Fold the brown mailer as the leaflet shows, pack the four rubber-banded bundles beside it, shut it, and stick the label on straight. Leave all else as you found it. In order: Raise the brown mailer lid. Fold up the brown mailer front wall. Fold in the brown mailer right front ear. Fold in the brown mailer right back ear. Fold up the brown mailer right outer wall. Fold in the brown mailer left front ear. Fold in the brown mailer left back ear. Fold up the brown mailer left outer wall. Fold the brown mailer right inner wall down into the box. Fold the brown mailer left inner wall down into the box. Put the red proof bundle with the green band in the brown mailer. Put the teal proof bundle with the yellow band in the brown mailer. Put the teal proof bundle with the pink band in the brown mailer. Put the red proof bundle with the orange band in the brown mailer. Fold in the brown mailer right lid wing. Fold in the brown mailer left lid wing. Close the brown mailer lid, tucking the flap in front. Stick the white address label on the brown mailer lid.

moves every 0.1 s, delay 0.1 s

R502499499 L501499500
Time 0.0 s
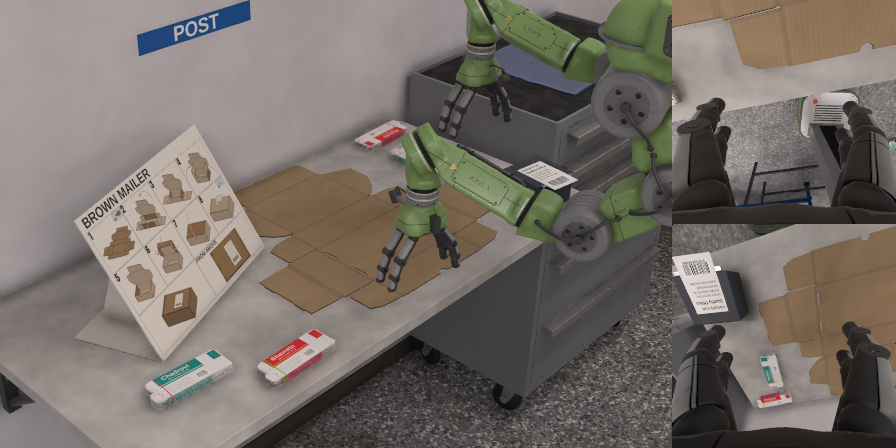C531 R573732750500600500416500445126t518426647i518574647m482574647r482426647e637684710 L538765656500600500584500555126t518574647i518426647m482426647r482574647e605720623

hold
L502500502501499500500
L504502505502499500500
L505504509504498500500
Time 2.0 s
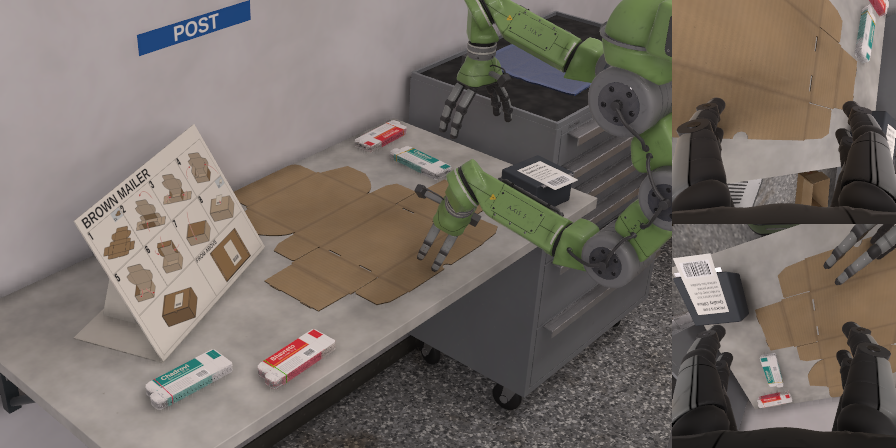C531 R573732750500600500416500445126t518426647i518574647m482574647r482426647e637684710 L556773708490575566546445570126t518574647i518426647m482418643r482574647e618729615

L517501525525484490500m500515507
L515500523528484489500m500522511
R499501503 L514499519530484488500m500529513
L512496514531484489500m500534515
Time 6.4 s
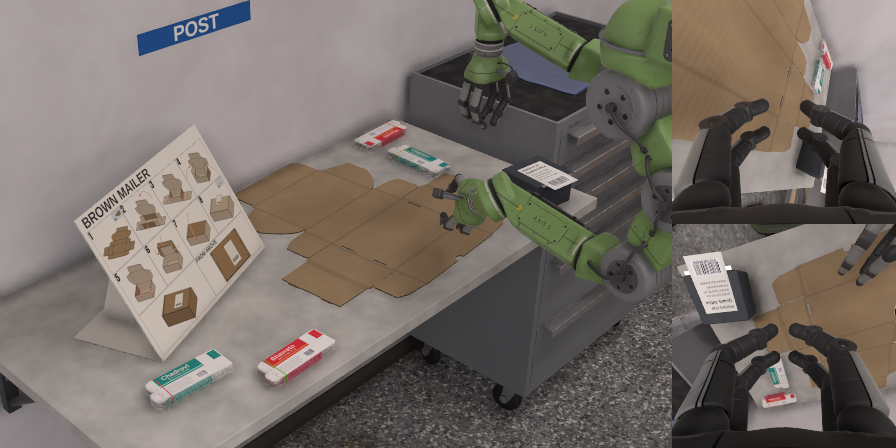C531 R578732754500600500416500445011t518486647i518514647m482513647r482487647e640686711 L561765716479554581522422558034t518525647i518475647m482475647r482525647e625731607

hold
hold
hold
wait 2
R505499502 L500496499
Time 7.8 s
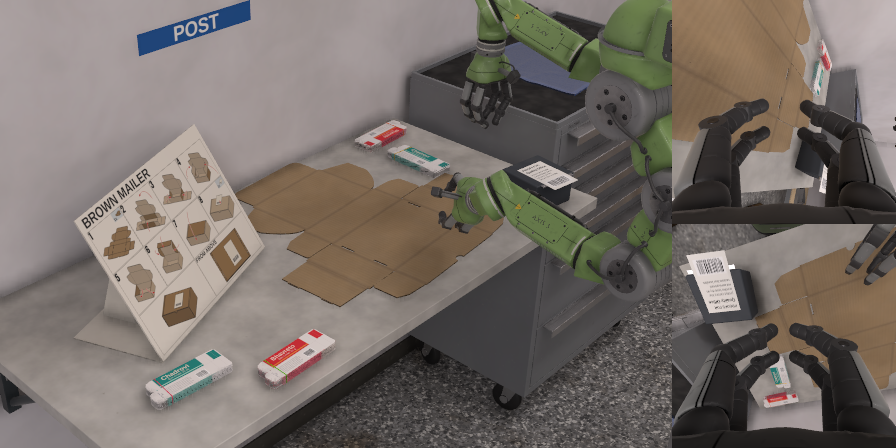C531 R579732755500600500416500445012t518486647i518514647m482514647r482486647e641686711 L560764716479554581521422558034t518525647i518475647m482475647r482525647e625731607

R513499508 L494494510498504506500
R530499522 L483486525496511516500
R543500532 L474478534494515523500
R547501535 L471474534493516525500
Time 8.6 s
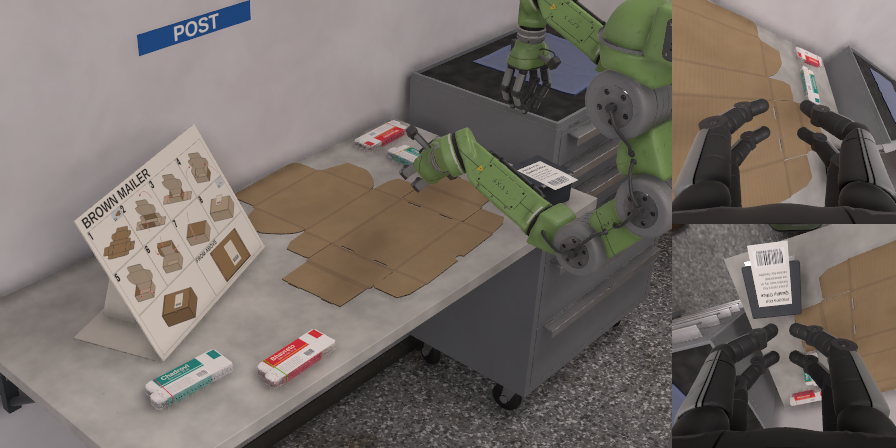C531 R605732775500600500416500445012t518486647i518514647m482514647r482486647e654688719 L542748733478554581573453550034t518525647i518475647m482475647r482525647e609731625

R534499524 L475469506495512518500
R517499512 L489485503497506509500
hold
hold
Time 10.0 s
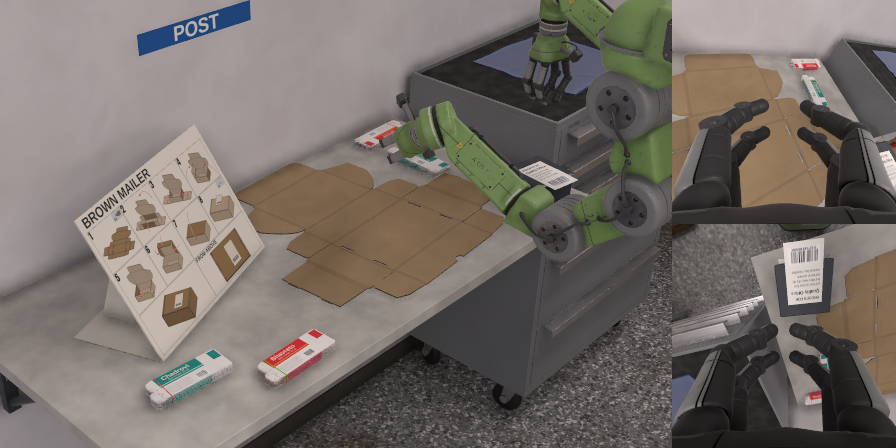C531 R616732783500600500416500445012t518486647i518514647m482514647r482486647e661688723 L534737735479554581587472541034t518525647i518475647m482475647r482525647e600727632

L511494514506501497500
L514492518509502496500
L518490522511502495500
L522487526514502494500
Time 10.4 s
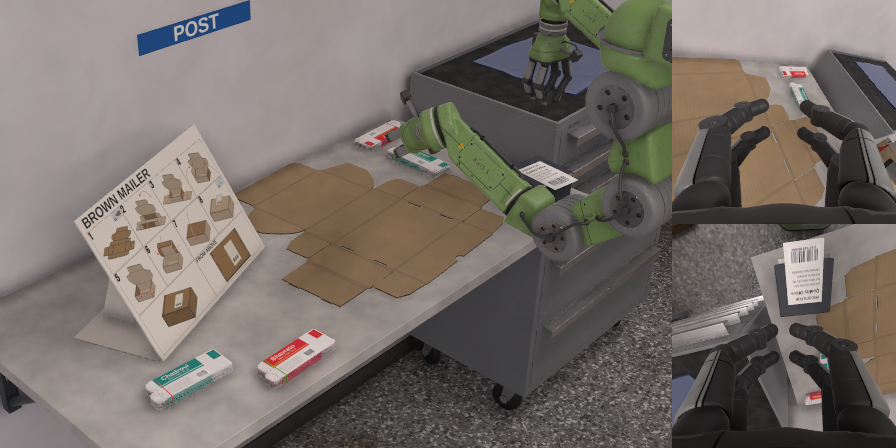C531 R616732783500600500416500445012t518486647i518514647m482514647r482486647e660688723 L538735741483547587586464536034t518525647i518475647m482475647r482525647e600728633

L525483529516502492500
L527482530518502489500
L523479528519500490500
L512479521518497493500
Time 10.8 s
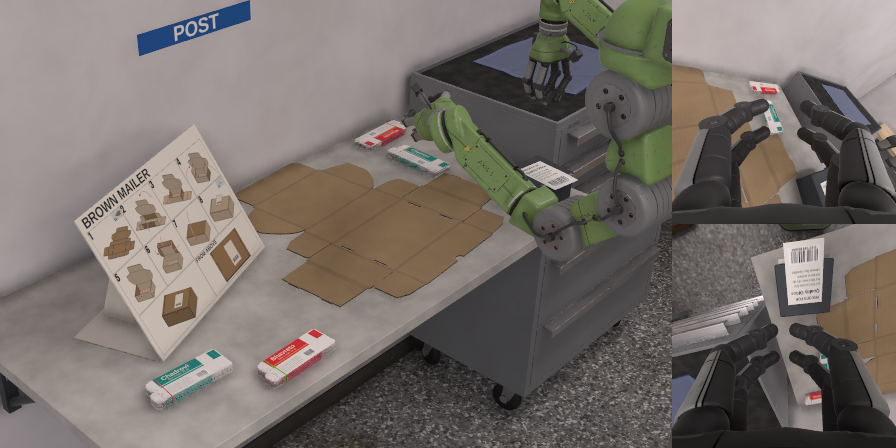C531 R616732783500600500416500445012t518486647i518514647m482514647r482486647e660688723 L549728754490527596581446524034t518525647i518475647m482475647r482525647e601729635

L501476514518494496500
L494476510518491497500e502501503
L491477507518489496500e503500503
L488478504518487496500e503500503
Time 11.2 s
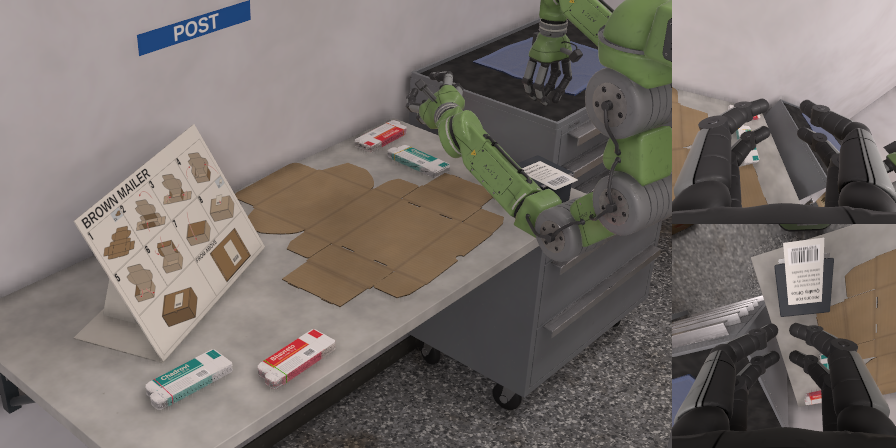C531 R616732783500600500416500445012t518486647i518514647m482514647r482486647e661688723 L548717761481504598575436517034t518525647i518475647m482475647r482525647e602730636

L486482499518486495500e503501503
Re499500501 L483485495517484495500e503500503
L480491490516481494500
L478496485515479492500
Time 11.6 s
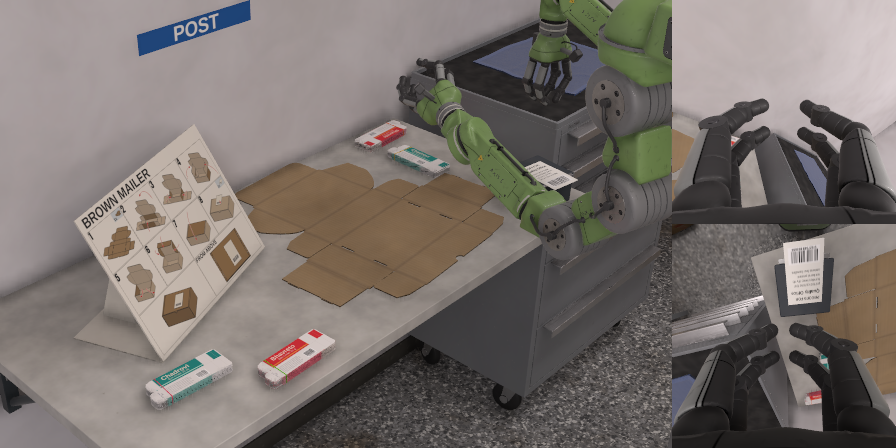C531 R616732783500600500416500445012t518486647i518514647m482514647r482486647e661688723 L541710760461483590567427515034t518525647i518475647m482475647r482525647e604730637

R501499499 L477502480513478491500e504502504
Re500498501 L477510475511476490500e504503504
L476514470510475489500e503502505
L470503463511472490500
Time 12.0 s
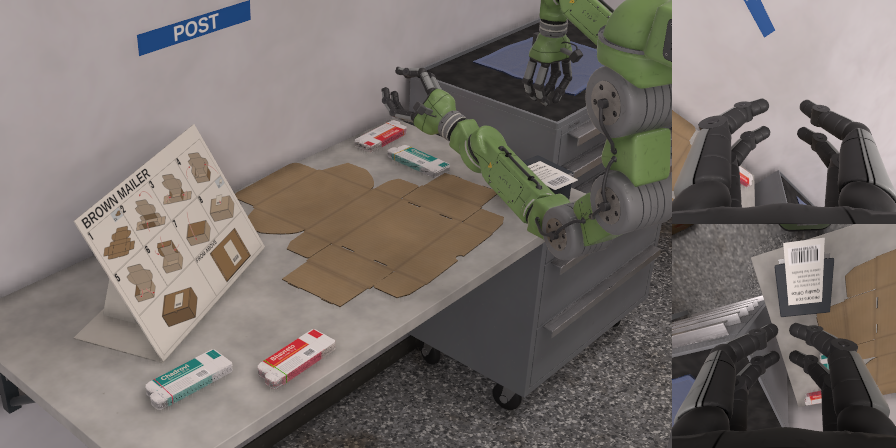C531 R616732784500600500416500445012t518486647i518514647m482514647r482486647e661688723 L530713751432476569551416521034t518525647i518475647m482475647r482525647e606731637

L464494456513470490500
L462491450514469488500
L463493445514468486500
L467498443514468483500
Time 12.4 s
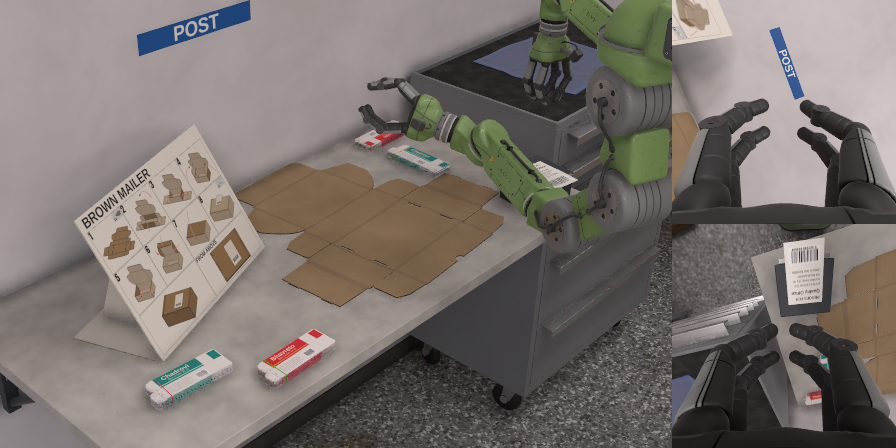C531 R616732784500600500416500445012t518486647i518514647m482514647r482486647e661687723 L515712732407480532528406521034t518525647i518475647m482475647r482525647e605730640

L469499444516469480500
L471498447520471475500
L477500454522473472500
L486503464522477470500
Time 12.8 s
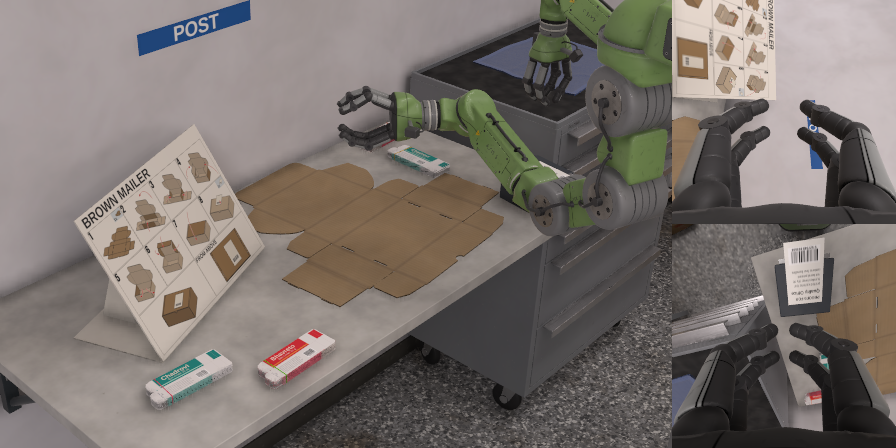C531 R616732784500600500416500445012t518486647i518514647m482514647r482486647e661687723 L502713708401508489492400502034t518525647i518475647m482475647r482525647e600725647

L495505475522482470500
L503514487521487469500
L509532500519492467500
L514543509518495465500
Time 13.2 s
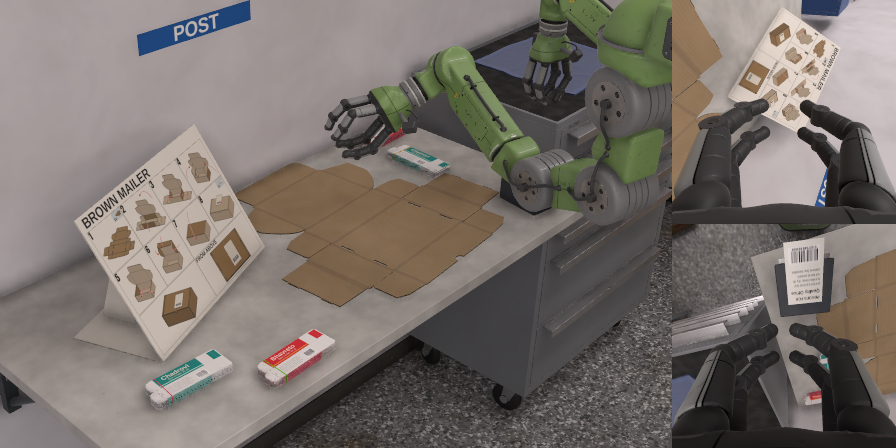C531 R616732783500600500416500445012t518486647i518514647m482514647r482486647e661687723 L501720700419553477455417468034t518525647i518475647m482475647r482525647e593715653

L519542513517497466500
L523532515516498468500
L525523515514499471500
L525514514513500474500
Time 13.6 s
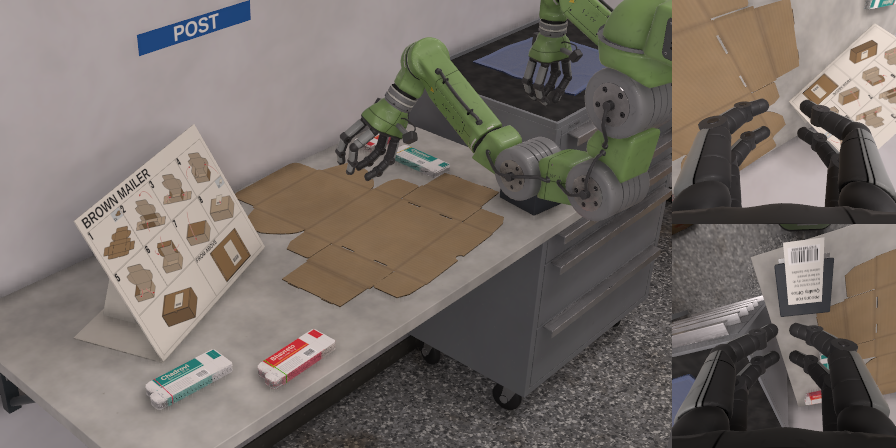C531 R616732784500600500416500445012t518486647i518514647m482514647r482486647e661687723 L510737706453588491426455450034t518525647i518475647m482475647r482525647e586711655

L523508512512500478500
L520502510510500481500
L517500509508500484500
L514498507506500488500
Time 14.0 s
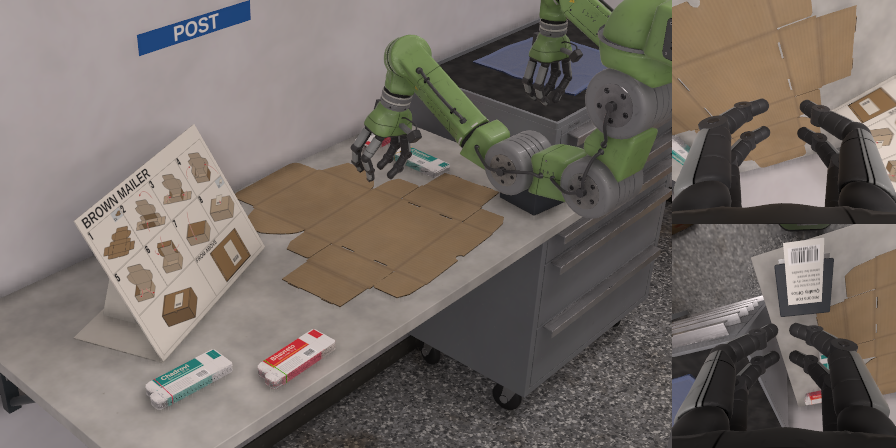C531 R616732783500600500416500445012t518486647i518514647m482514647r482486647e661687722 L520741712482598506417488445034t518525647i518475647m482475647r482525647e581708655

L511499505505500492500
L506499502503500495500
L503498500
hold
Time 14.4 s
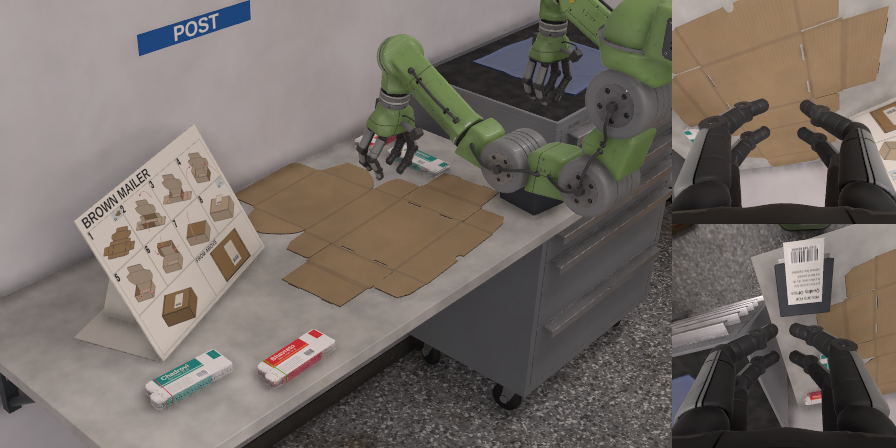C531 R616732783500600500416500445012t518486647i518514647m482514647r482486647e661687723 L524740715492599511417500445034t518525647i518475647m482475647r482525647e579706655

L501499499
hold
hold
B502506505
B505518515
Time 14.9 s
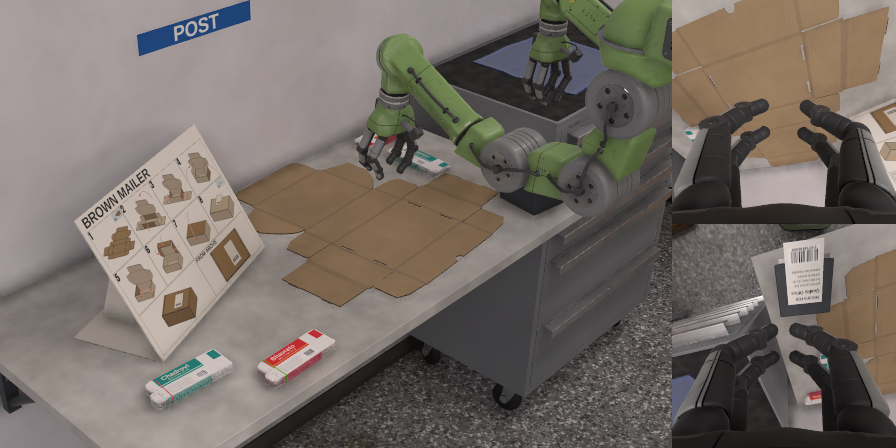C531 R616732783500600500416500445012t518486647i518514647m482514647r482486647e661687723 L524740714492599511417500445034t518525647i518475647m482475647r482525647e579706655

B509533527
B512545537
B514553544
B514556546
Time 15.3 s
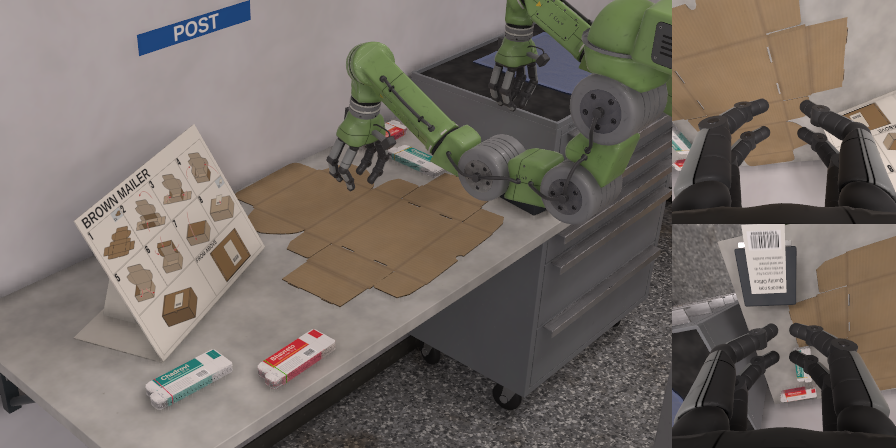C531 R590732775500600500421499439012t518486647i518514647m482514647r482486647e643687718 L504740698491599510421499438034t518525647i518475647m482475647r482525647e565706645

B513554544
B512547539
B509536531
B506523520
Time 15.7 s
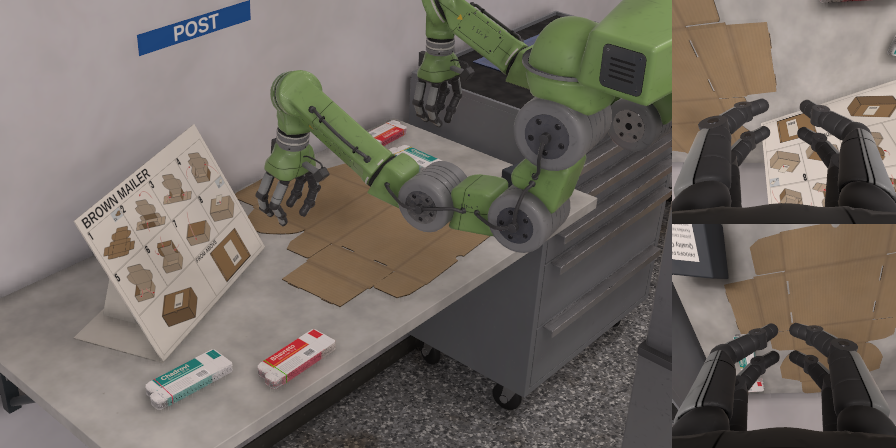C531 R550732755501600500429501429012t518486647i518514647m482514647r482486647e610687706 L473741668491599510430500429034t518525647i518475647m482475647r482525647e543706624

B502509508
hold
hold
hold
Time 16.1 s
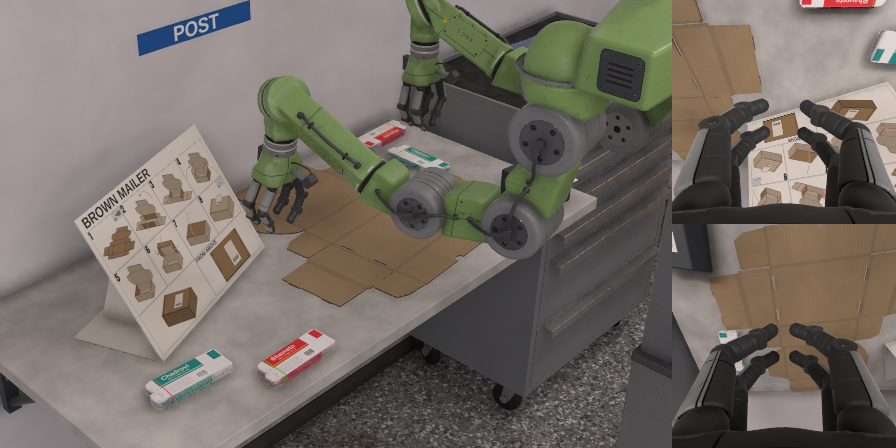C531 R545732752500600500431500428012t518486647i518514647m482514647r482486647e602688702 L471740663490599509431500427034t518525647i518475647m482475647r482525647e538706618

hold
hold
hold
hold
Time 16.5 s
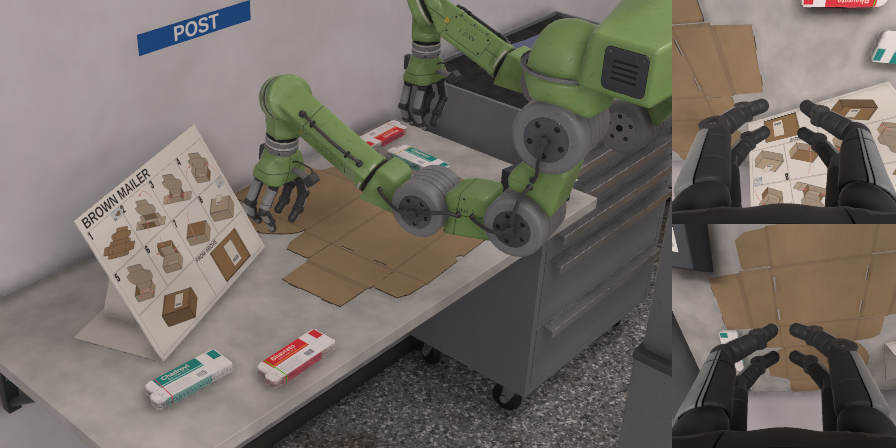C531 R545732752500600500431500428012t518486647i518514647m482514647r482486647e602687702 L470740663490599509431500427034t518525647i518475647m482475647r482525647e538706618

hold
hold
R504512514505500501500 L504509514499499501500
R504525527510499501500 L504519527498498502500
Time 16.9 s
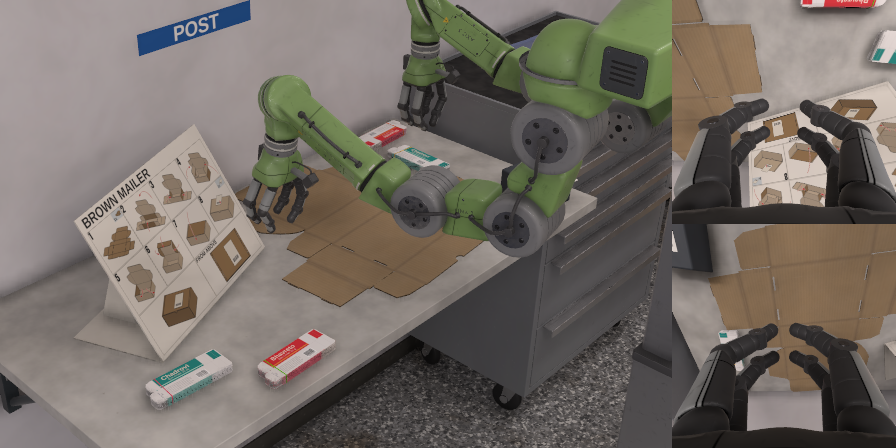C531 R545732752500600501431500428012t518486647i518514647m482514647r482486647e602687702 L470740664490599509431500427034t518525647i518475647m482475647r482525647e537706618

R504534534512499501500 L504525534497497503500
R503533535512499501500 L504524535497497503500
R504533535513499501500 L505525534497497503500
R505532534513499501500 L506524534498498503500
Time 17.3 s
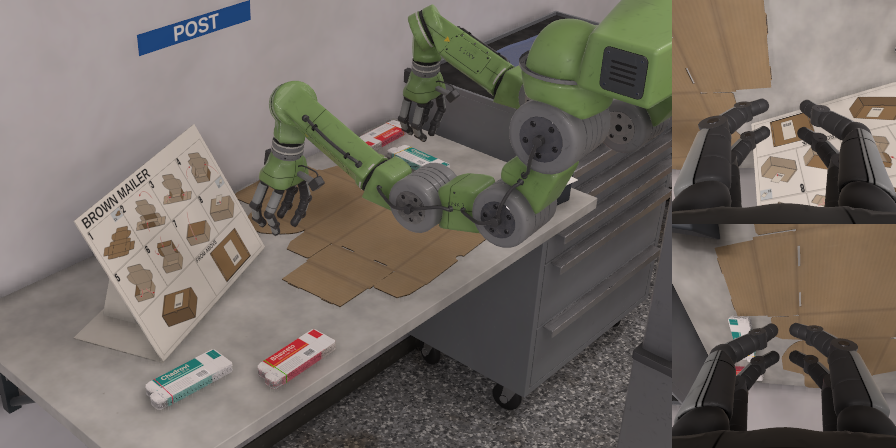C531 R546745766499599516432511428012t518486647i518514647m482514647r482486647e603697704 L471751678486599504434494425034t518525647i518475647m482475647r482525647e538709626

R505532533513499502500 L506523533498498503500
R505531534514499502500 L506523533498497503500
R504532534514499501500 L505524533498497504500
R504531532513499501500 L505523532498498503500
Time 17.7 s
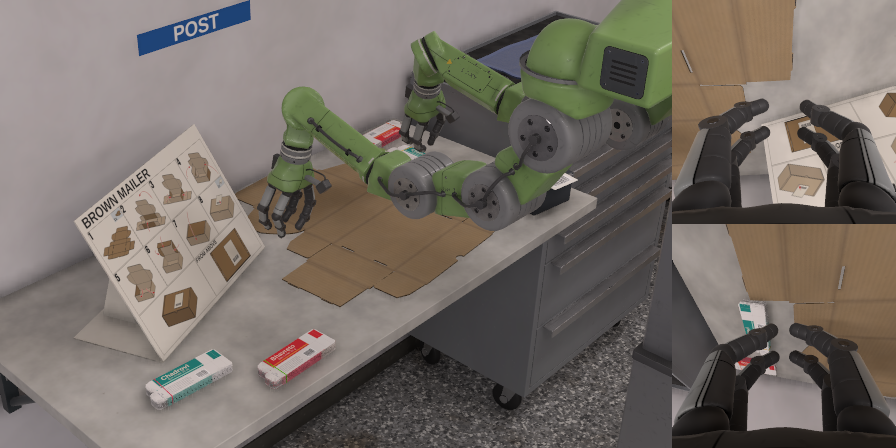C531 R547759781498594534433523430012t518486647i518514647m482514647r482486647e604704706 L473761692483599499437489423034t518525647i518475647m482475647r482525647e537708635

R502520520 L503514520499499502500
R502507507504500501500 L502504507
hold
L501498497
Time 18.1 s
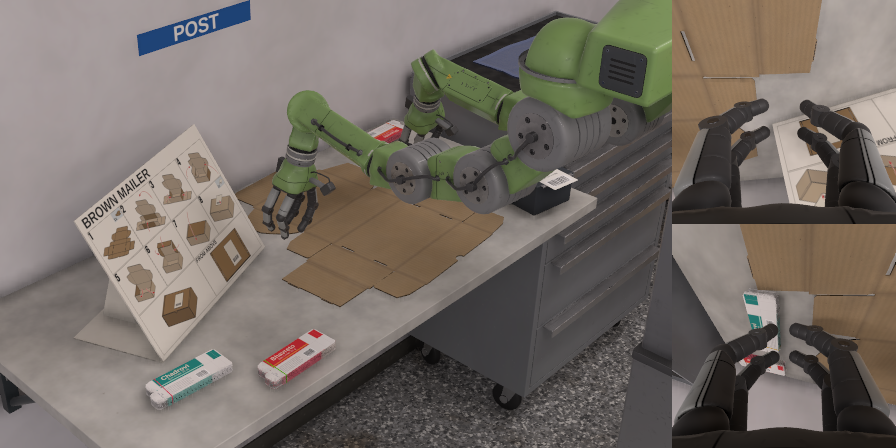C531 R548766789497591542433529432012t518486647i518514647m482514647r482486647e604707707 L474766699481598497439486422034t518525647i518475647m482475647r482525647e537705641

hold
hold
R500500500
R500500500 L500499499
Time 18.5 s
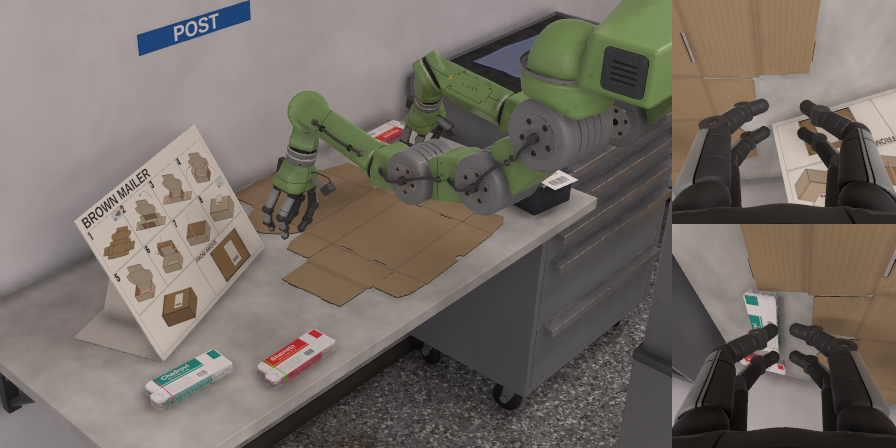C531 R548766789497590543433529432012t518486647i518514647m482514647r482486647e605708707 L474766699480598498439486422034t518525647i518475647m482475647r482525647e537705641

L500499498
hold
hold
hold
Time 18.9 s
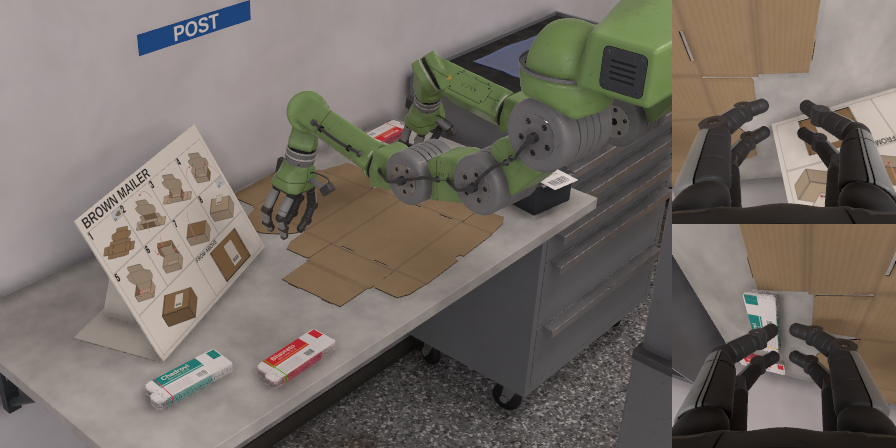C531 R548766789497590543433529432012t518486647i518514647m482514647r482486647e605708707 L474766699480598498439486422034t518525647i518475647m482475647r482525647e537705641

R501501499 L501501499
R500508499e498504502 L501508499e499506502
R500516499e498512502 L501516499e499514502
R501520499e499518502 L501520499e499518501
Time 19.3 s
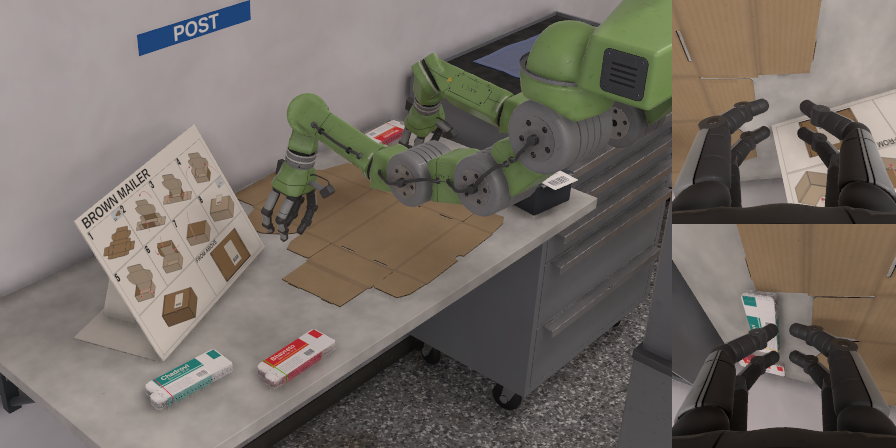C531 R548768789497590542433529432012t518486647i518514647m482514647r482486647e604708707 L474769699480598498439486422034t518525647i518475647m482475647r482525647e537706641

R501516500e499517502 L501516499e499516502
R501510499e499511502 L501509499e499511501
Le499504502
hold
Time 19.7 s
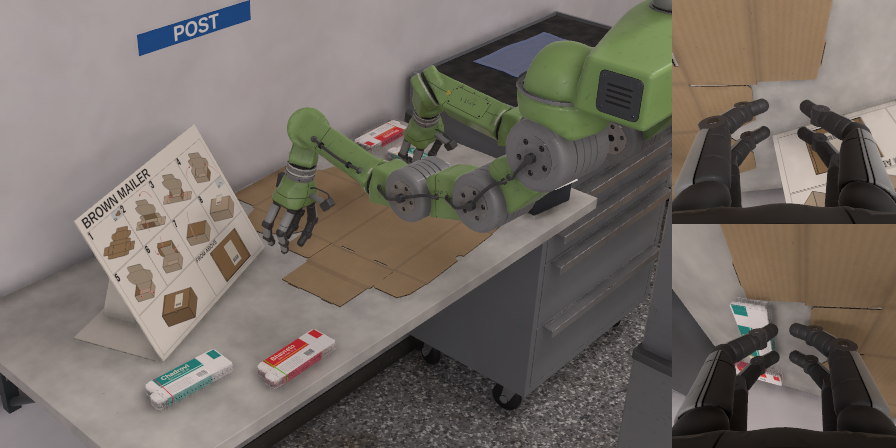C531 R547775789497590543433529432012t518486647i518514647m482514647r482486647e604716707 L473775699480598498439486422034t518525647i518475647m482475647r482525647e537713641

hold
L501500498
hold
R500507499 L500509499
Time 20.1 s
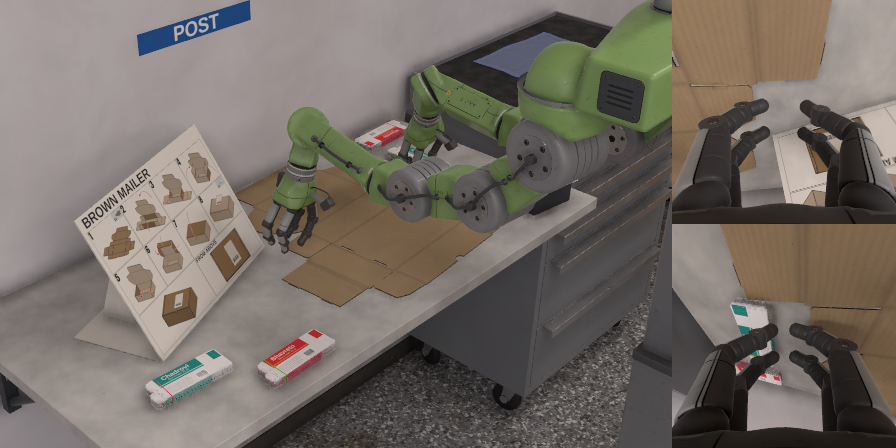C531 R547774789497590543433529432012t518486647i518514647m482514647r482486647e604716707 L474775699480598498439486422034t518525647i518475647m482475647r482525647e537713641

R500519500 L500522500500499500500
R500524500 L501526499
R501519499 L501520499
R503510496 L502511496
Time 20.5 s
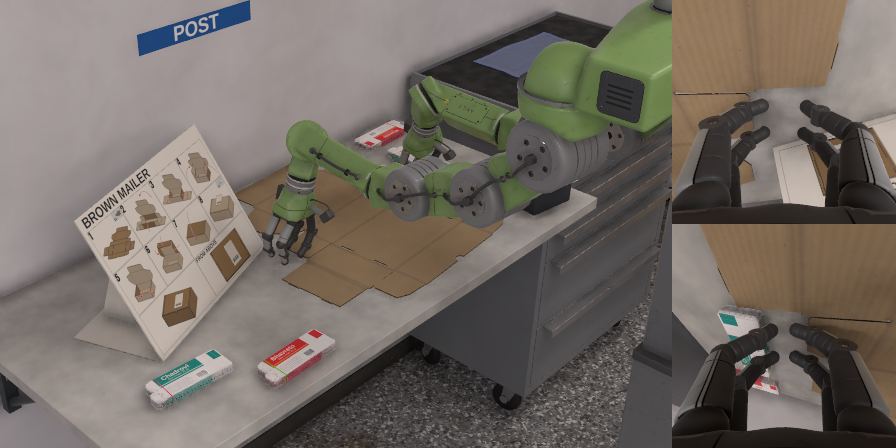C531 R547782789497590542433529432012t518486647i518514647m482514647r482486647e604716708 L473783699481598497440486422034t518525647i518475647m482475647r482525647e536714642

R504503492499500501500 L504503492501500500500
R500501487496499500500 L500503485501500499500
R491501482493498499500 L491503479500501497500
R489501479491499499500i500503501 L486503479500502496500
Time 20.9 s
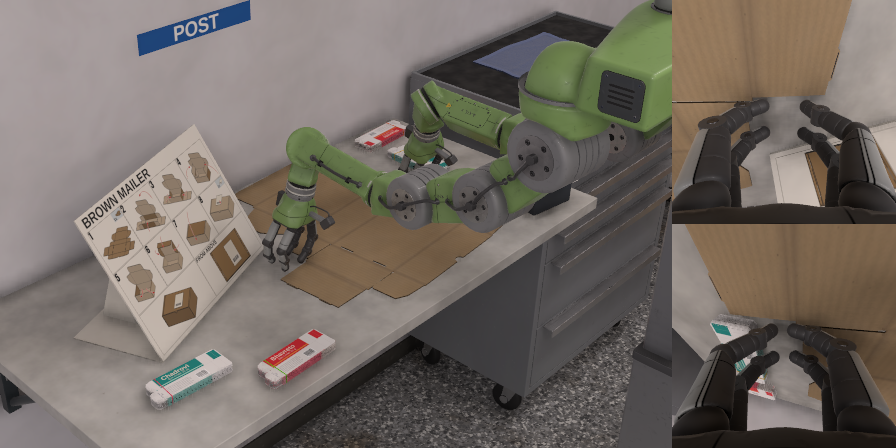C531 R547784786496592539433527431009t518486647i518512646m482514647r482486647e604718707 L473784696482598499439488421034t518525647i518475646m482475647r482525647e537716640

R496502478490501499500i500504502 L487503482500503495500i500499501
R506501477490503499500i500505502 L493503485500504495500
R515501476490504499500 L498503487500506496500
R520502477492504499500i500506502 L506503486499505497500i500501500
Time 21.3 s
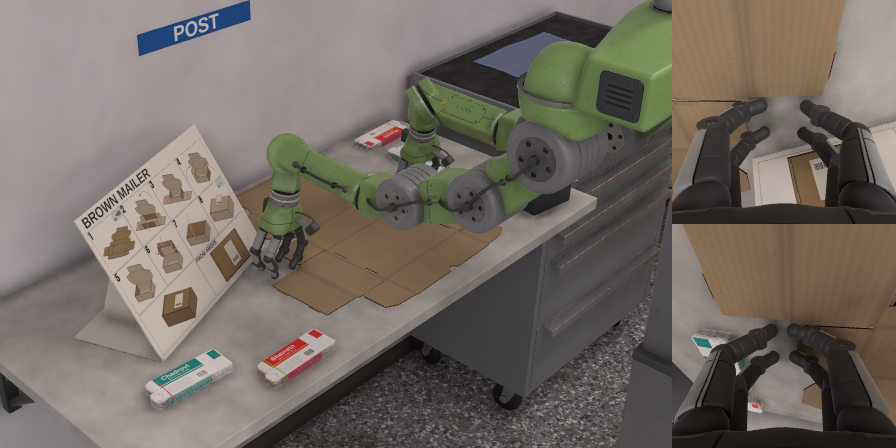C531 R546784777498596527432518429009t518486647i518511646m482514647r482486647e603716707 L469785690489599500435492424036t518525647i518473647m482475647r482525647e532715637

R523502478494502500500i500506502 L515503482499503498500i500502500
R524501479495501500500 L521503479
R524502479496500499500 L523502477500501499500
R524502479497500499500i500505502 L524502478
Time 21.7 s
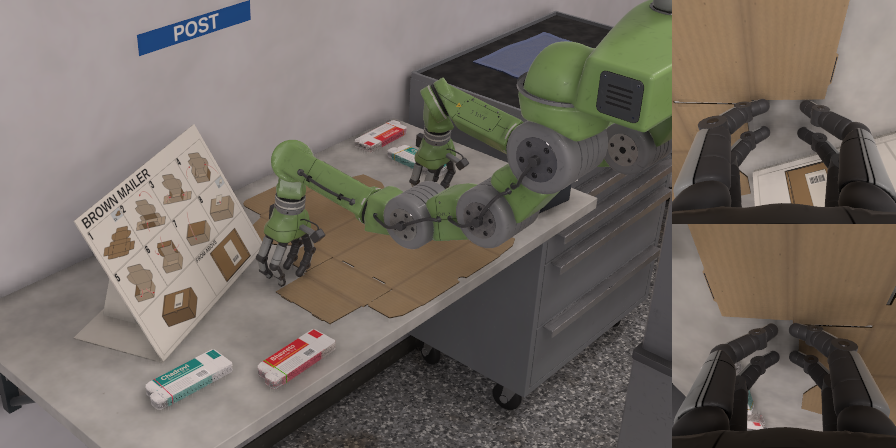C531 R555784768499598518430512429012t518486647i518514646m482514647r482486647e609721702 L474785684491600500432494427033t518525647i518476646m482475647r482525647e536721632

R524502479496500499500 L523502478499500498500i500499501
R524502480496500499500 L522502479499500498500i500498501
R523503480496500500500 L522502479499500498500
R521503479496500500500i500503501 L520502477499501498500i500497502
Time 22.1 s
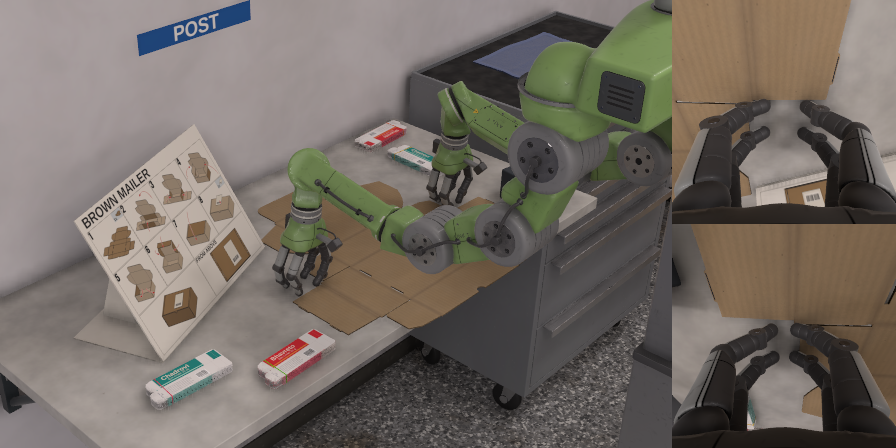C531 R564784760499599514431509429013t518486647i518515647m482514647r482486647e617726696 L483785675493600500432496427032t518525647i518477646m482475647r482525647e543728624

R519503477496500499500 L518502475500501498500
R516503474495500499500e512502487 L515503473500500497500i500496502e508508489
R512503472494500499500i500503502 L512503471499500497500i500497501
R510503472494500499500 L510503470499500497500
